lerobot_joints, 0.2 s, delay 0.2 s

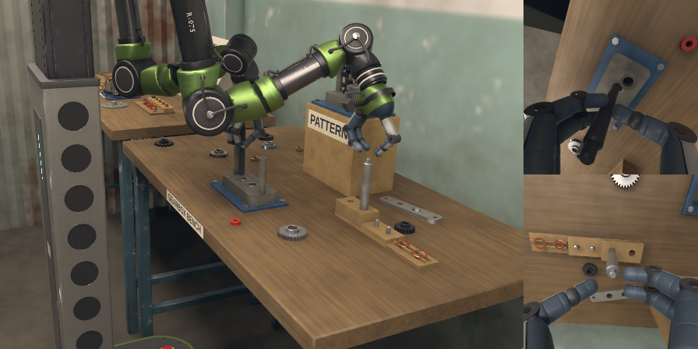R joints 16 3 116 -36 -98 -128, 454 -394 170, 0 0 -100, -18 98 0, 28, tips 0 -23 130, 12 22 130, -12 22 130. L joints -60 0 112 -29 -106 -107, 291 -93 117, -19 -8 -98, 91 37 -21, 3, tips 0 9 128, 12 -12 130, -12 -11 130. Torso joints 739. Base. Camera -309 -1370 529, 43 84 -32, 89 -45 3
{"right_j1.pos": 15.9, "right_j2.pos": 3.0, "right_j3.pos": 116.4, "right_j4.pos": -35.7, "right_j5.pos": -97.5, "right_j6.pos": -127.9, "right_grip.pos": 22, "right_thumb_x.pos": 0.0, "right_thumb_y.pos": -23.2, "right_thumb_z.pos": 129.7, "right_index_x.pos": 11.5, "right_index_y.pos": 21.8, "right_index_z.pos": 130.4, "right_middle_x.pos": -11.5, "right_middle_y.pos": 21.8, "right_middle_z.pos": 130.4, "left_j1.pos": -59.7, "left_j2.pos": 0.5, "left_j3.pos": 111.7, "left_j4.pos": -29.1, "left_j5.pos": -105.6, "left_j6.pos": -107.4, "left_grip.pos": 2, "left_thumb_x.pos": 0.0, "left_thumb_y.pos": 8.8, "left_thumb_z.pos": 127.9, "left_index_x.pos": 11.5, "left_index_y.pos": -11.6, "left_index_z.pos": 130.4, "left_middle_x.pos": -11.5, "left_middle_y.pos": -10.9, "left_middle_z.pos": 130.3, "t1.pos": 739.3, "forward.pos": 0.0, "left.pos": 0.0, "turn_left.pos": 0.0}

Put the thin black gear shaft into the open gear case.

{"right_j1.pos": 15.9, "right_j2.pos": 2.5, "right_j3.pos": 115.4, "right_j4.pos": -35.6, "right_j5.pos": -96.2, "right_j6.pos": -126.9, "right_grip.pos": 23, "right_thumb_x.pos": 0.0, "right_thumb_y.pos": -23.8, "right_thumb_z.pos": 129.4, "right_index_x.pos": 11.5, "right_index_y.pos": 22.1, "right_index_z.pos": 130.5, "right_middle_x.pos": -11.5, "right_middle_y.pos": 22.1, "right_middle_z.pos": 130.5, "left_j1.pos": -60.0, "left_j2.pos": 1.1, "left_j3.pos": 110.7, "left_j4.pos": -29.7, "left_j5.pos": -105.4, "left_j6.pos": -107.4, "left_grip.pos": 0, "left_thumb_x.pos": 0.0, "left_thumb_y.pos": 1.1, "left_thumb_z.pos": 123.5, "left_index_x.pos": 11.5, "left_index_y.pos": -3.7, "left_index_z.pos": 126.1, "left_middle_x.pos": -11.5, "left_middle_y.pos": -3.9, "left_middle_z.pos": 126.3, "t1.pos": 739.3, "forward.pos": -0.1, "left.pos": 0.0, "turn_left.pos": 0.0}
